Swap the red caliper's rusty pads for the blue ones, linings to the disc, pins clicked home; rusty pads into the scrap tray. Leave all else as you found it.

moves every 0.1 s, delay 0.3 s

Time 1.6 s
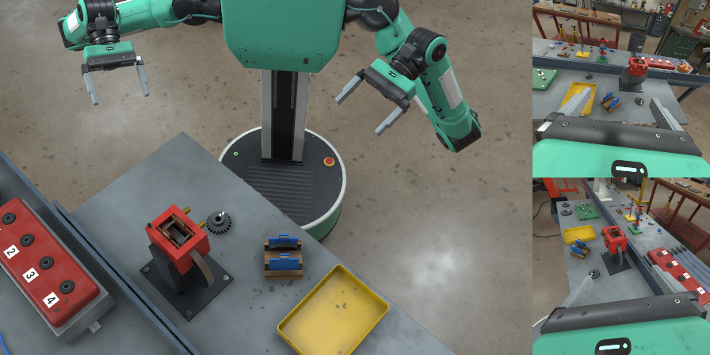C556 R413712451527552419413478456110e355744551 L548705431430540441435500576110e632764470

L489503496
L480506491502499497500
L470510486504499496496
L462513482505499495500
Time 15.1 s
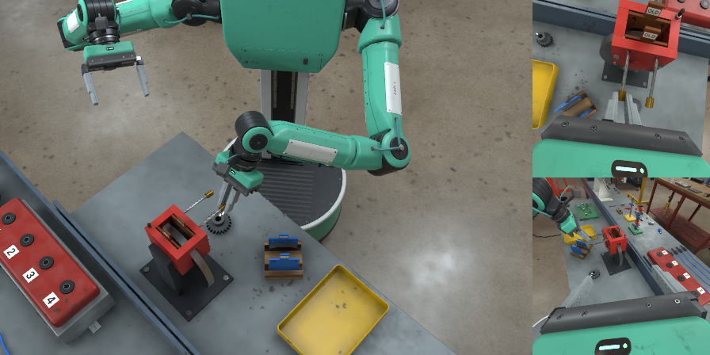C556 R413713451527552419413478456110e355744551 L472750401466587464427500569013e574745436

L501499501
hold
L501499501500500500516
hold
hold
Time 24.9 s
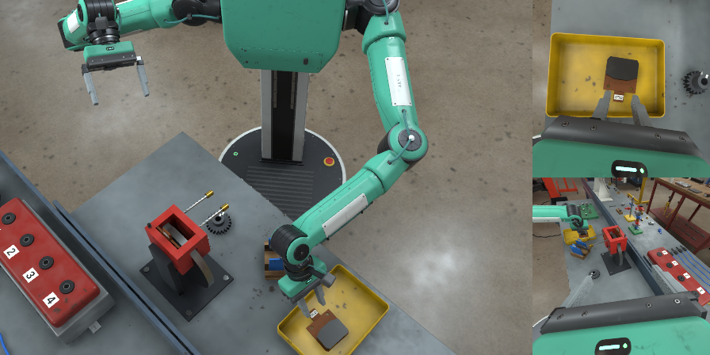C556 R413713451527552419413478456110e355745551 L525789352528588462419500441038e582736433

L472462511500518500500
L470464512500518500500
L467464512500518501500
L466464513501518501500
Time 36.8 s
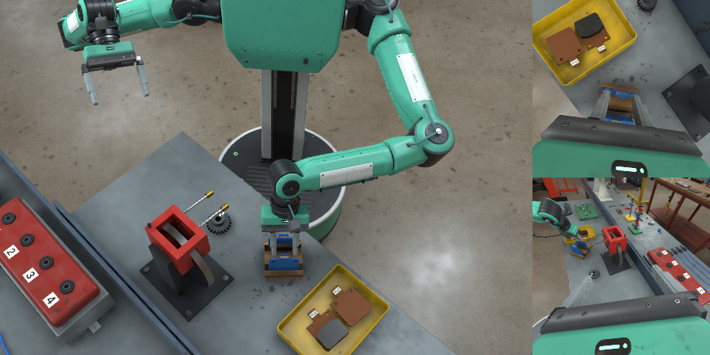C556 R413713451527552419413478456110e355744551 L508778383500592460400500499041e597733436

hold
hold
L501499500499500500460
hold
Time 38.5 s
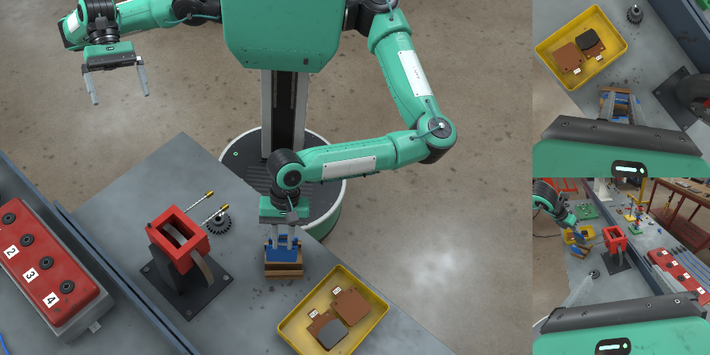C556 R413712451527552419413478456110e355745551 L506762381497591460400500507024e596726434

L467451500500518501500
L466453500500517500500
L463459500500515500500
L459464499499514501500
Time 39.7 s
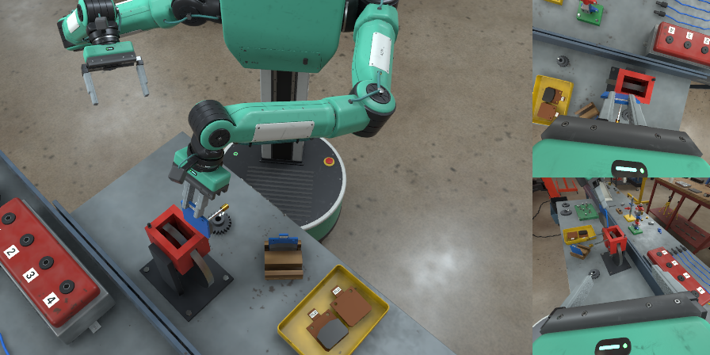C556 R412713451527552419413478457110e355744551 L456719380475592471425500566024e552699432

L493501499
hold
hold
hold
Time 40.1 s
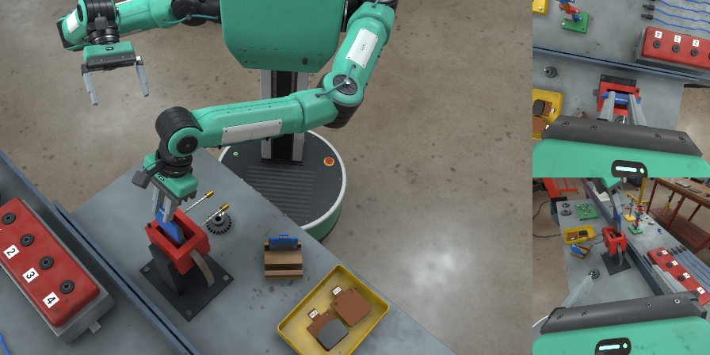C556 R412713451527552419413478457110e355744551 L442721379473592472428500569024e537697437

L502502502500501500500
L502507502
L502510500501501500500
L502512499
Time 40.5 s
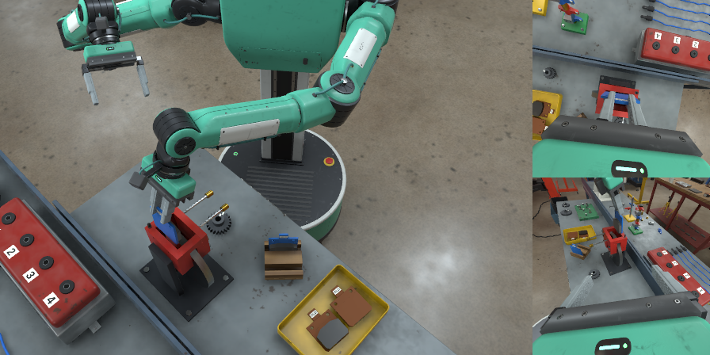C556 R413713451527552419413478456110e355744551 L441722379473592472428500569024e536697437

L501512500501500500500
L500513500
L500515500500500499500
L501516501501500499500
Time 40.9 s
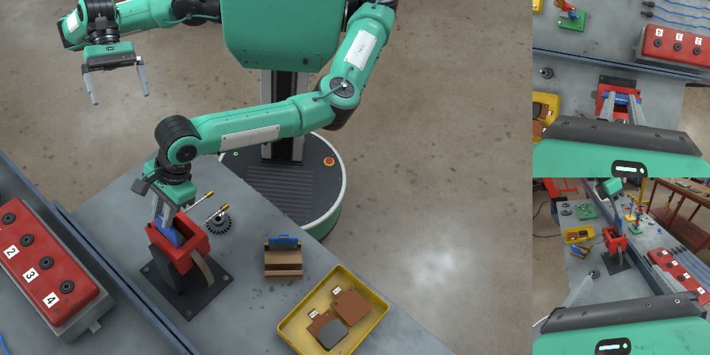C556 R413713451527552419413478456110e355744551 L441726378473592473429499570024e536700437

L502518501
L502520502
L502520502500500499500
L502517501
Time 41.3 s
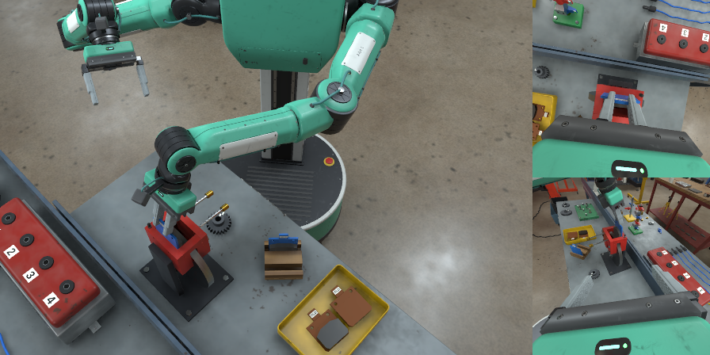C556 R413713451527552419413478457110e355744551 L441733378474593474429499570024e536703437

L502511501
L503505501
L503500501
hold
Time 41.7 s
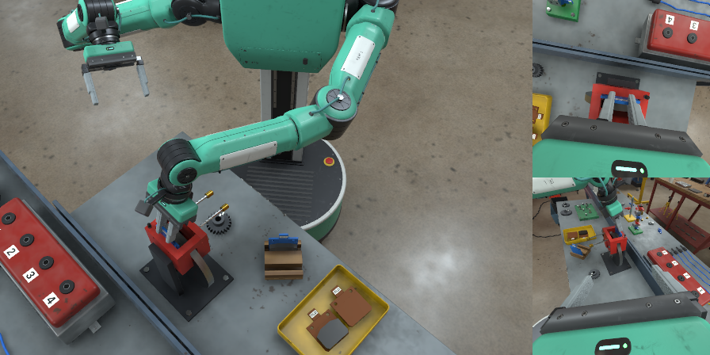C556 R413713451527552419413478456110e355744551 L441742378475593475429500570024e536708437

hold
L502500501500500500514
hold
L502500501
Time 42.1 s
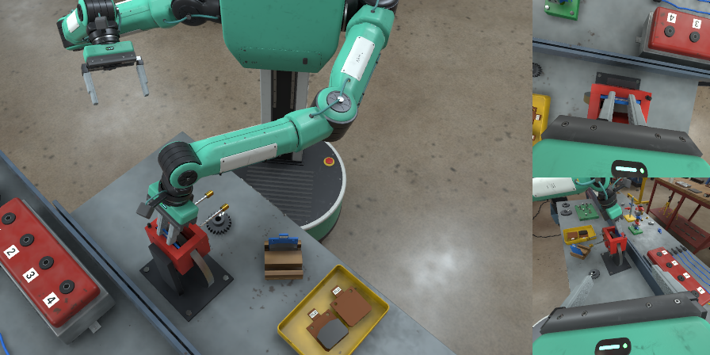C556 R412713451527552419413478457110e355744551 L441744378475593475429500570024e537709436

hold
L501495502
L501488502
L502481502
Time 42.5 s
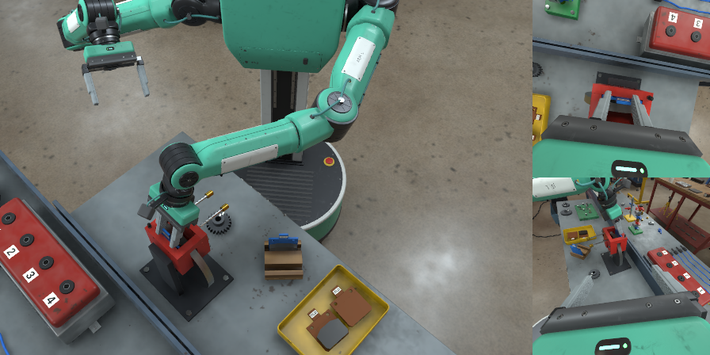C556 R413713451527552419413478456110e355744551 L441744377475593475429500570038e537709436

L504476502500499500500
L515478505500496500500
L530485510500492500500
L543495513500489500500e544510487
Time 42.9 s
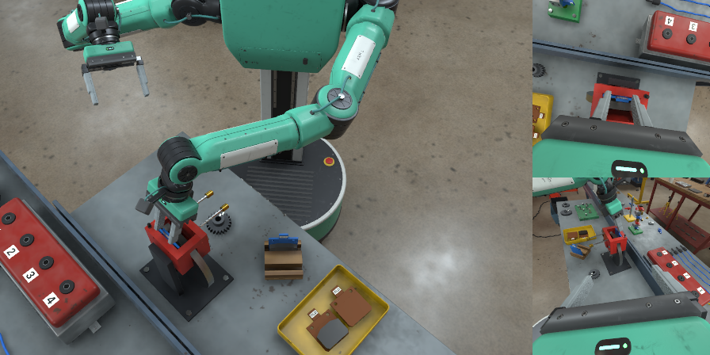C556 R413713451527552419413478456110e355744551 L441739378475593475429500570038e536707437

L551503515500487500500e551513488
L554509517500485500500e554514491
L554514518500484500500
L552519517500483500503
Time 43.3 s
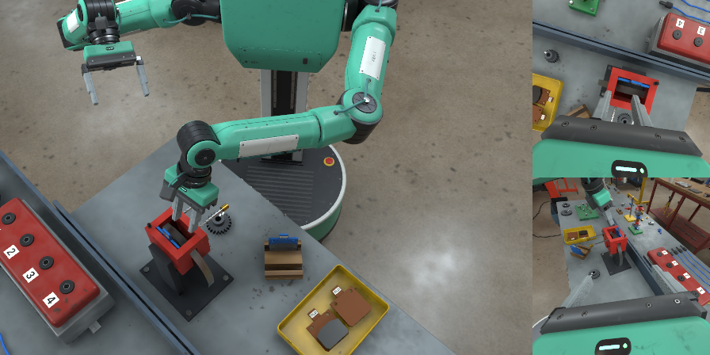C556 R413712451527552419413478456110e355744551 L452734381478593471421500562038e549706433

L550525516500483500500
L547531516500483500500
L542534516500484499500
L538536517500485499500
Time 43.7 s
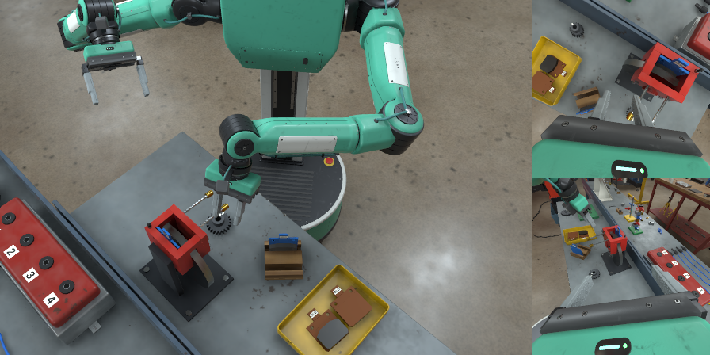C556 R413712451527552419413478456110e355744551 L477741388485592465408500539041e572712430

L535536517500486499500
L532534517500487500500
L529533517500488500500
L524527514500491499500
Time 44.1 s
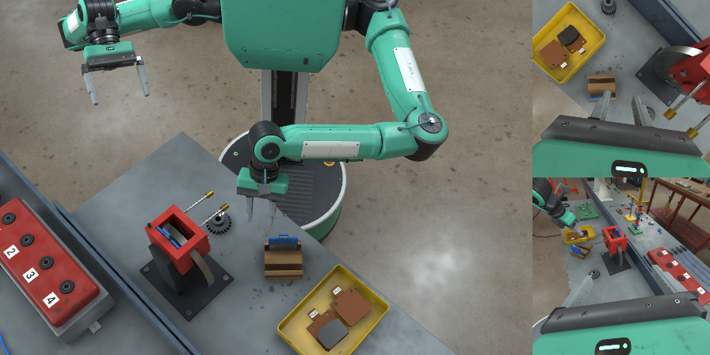C556 R413713451527552419413478456110e355745551 L495756394493592462401500517041e589721432

L517518509500494499500
L509510506500496500500
hold
hold
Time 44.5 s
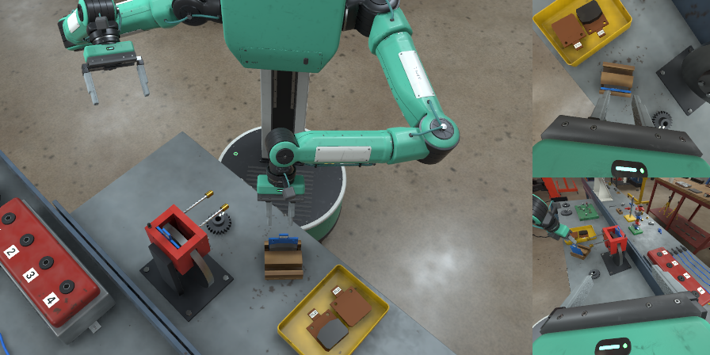C556 R413712451527552419413478456110e355745551 L506769400500592461400500501041e599729435

hold
L502503499
L502508496
L503515493
L503520492501500499500
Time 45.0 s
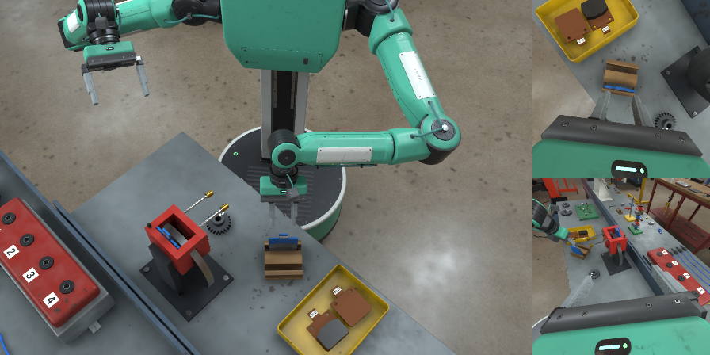C556 R413713451527552419413478456110e355745551 L507771400500592461400500498041e600731436

L502518493
L501513494
L501508497
L502505499
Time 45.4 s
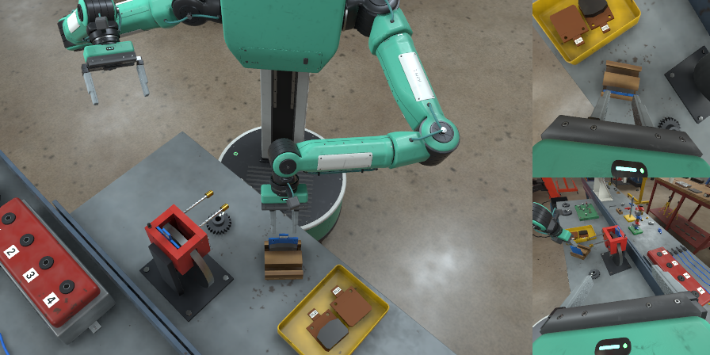C556 R413713451527552419413478456110e355744551 L508777397501592461400500498041e600733436

hold
hold
L501498501500500500460
hold
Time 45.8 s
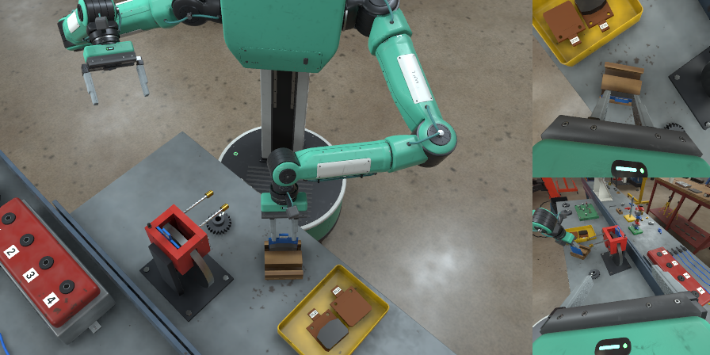C556 R413713451527552419413478456110e355744551 L508781395501592462400501498041e600735437

hold
hold
hold
L500493501
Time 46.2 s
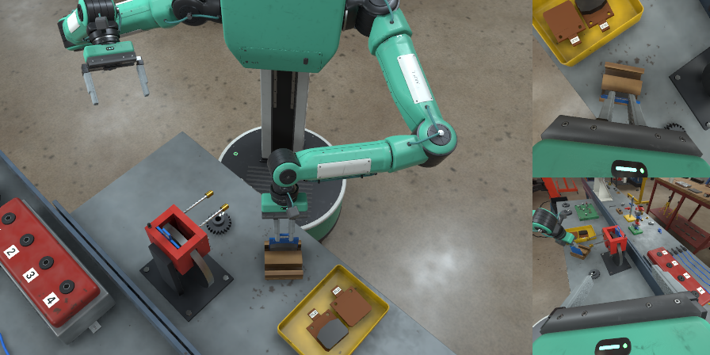C556 R413713451527552419413478456110e355745551 L508782395501592462400501498024e600735437

L500486500
L499475500499501501500
L498466499499502501500
L492461495500505500500
L485459491500508500500
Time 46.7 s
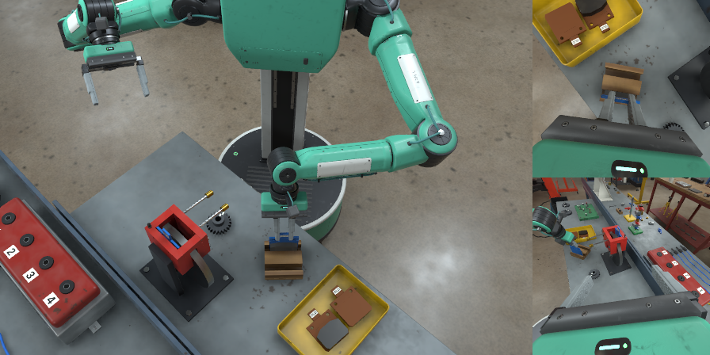C556 R413713451527552419413478456110e355745551 L508779395501592462400501498024e600734436

L479457487500511501500
L477457485500512501500
L475455486499514501500
L474454488499514500500
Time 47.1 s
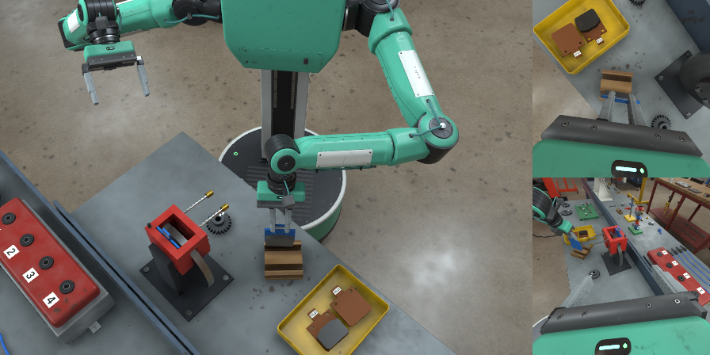C556 R413712451527552419413478457110e355745551 L504764393498592462400501506024e597726434

L474453491499514500500
L474453493499514501500
L473454494500514501500
L470456496500514501500
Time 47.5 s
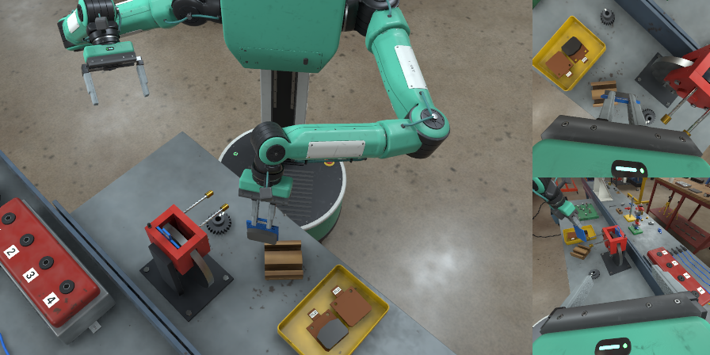C556 R413713451527552419413478457110e355745551 L493745387491593463403501526024e587716431

L464465498499514501500
L458475500499514500500
L455485500499513500500
L455493501500512501500
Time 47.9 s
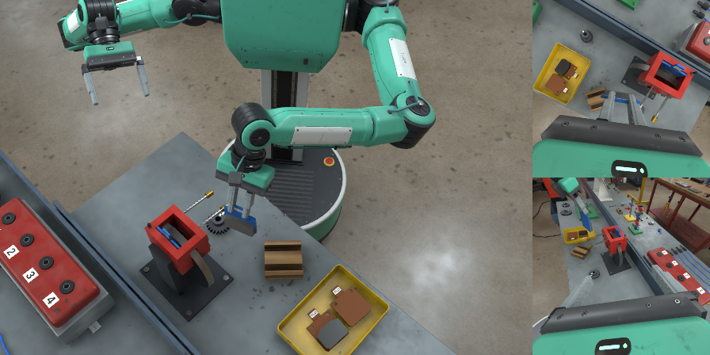C556 R413713451527552419413478457110e355744551 L480726384483593467411500546024e575705430

L459500501500510501500
L463502501499508500500
L474503502499505500500
L485502502499503501500
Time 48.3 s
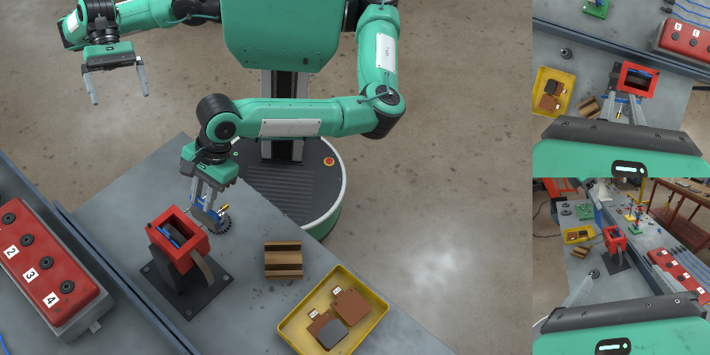C556 R412713451527552419413478457110e355744551 L461720384477593471422500563024e558699431

L495501501
hold
L501498502500500500500
L501498502
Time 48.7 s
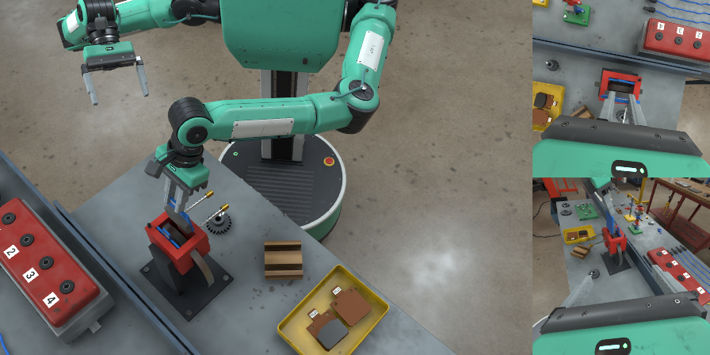C556 R412713451527552419413478457110e355744551 L448721385474593472428501569024e546699434

hold
L502501502
L503505503
L503509504500500501500
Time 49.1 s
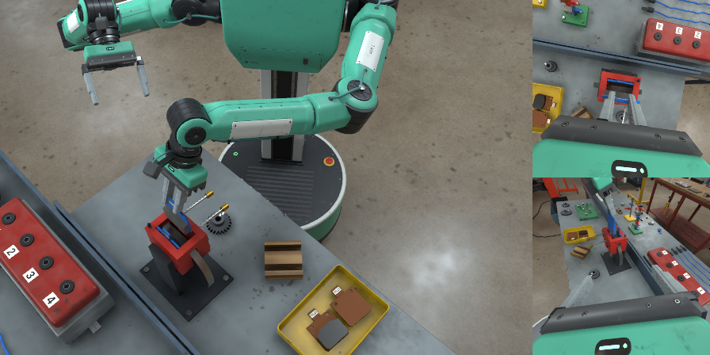C556 R413713451527552419413478456110e355744551 L447722385474593473428501570024e545699434

L502511504
L503512504500500501500
L504514504
L502516504500500501500
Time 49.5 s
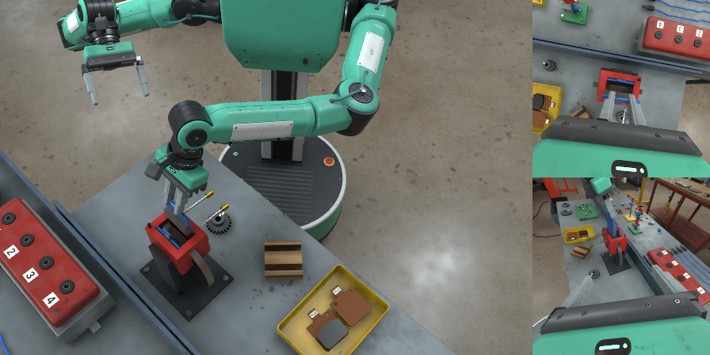C556 R413713451527552419413478456110e355744551 L447724385474592473428500570024e547701434

L501517504499500501500
L501519503
L501522503500500502500
L501522502
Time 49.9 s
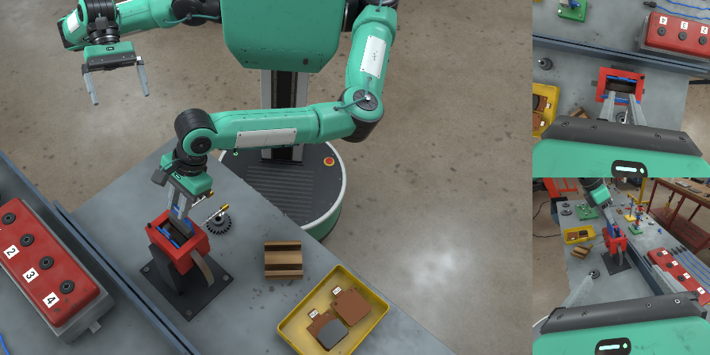C556 R413713451527552419413478456110e355744551 L448731386473592472428500570024e549705433

L501520502
L501513502
L501507502
L501503502
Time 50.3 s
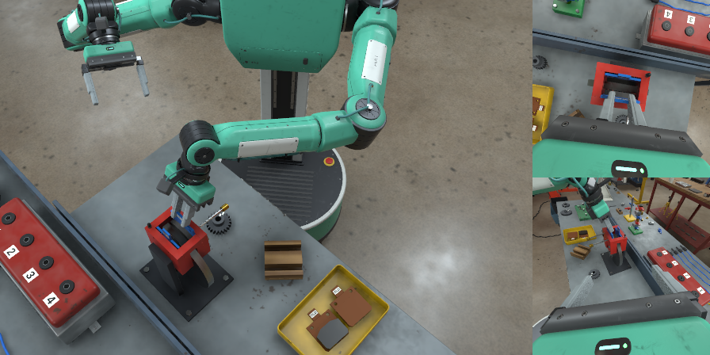C556 R413713451527552419413478456110e355744551 L448741386472591471428500570024e552711432

hold
hold
hold
L501504501501500500514
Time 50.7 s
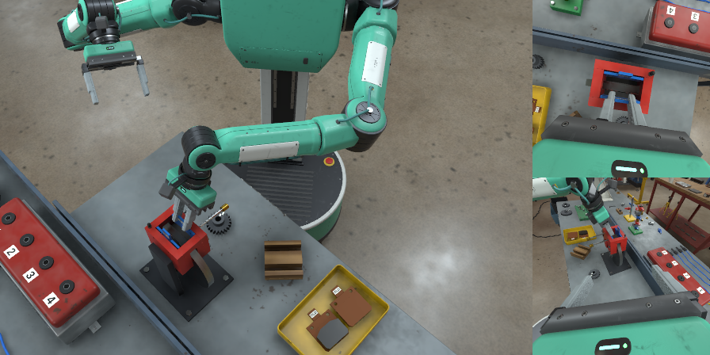C556 R413712451527552419413478457110e355744551 L449744386471591470428500570024e553713432

hold
hold
L502503499
L503502499
L504497501
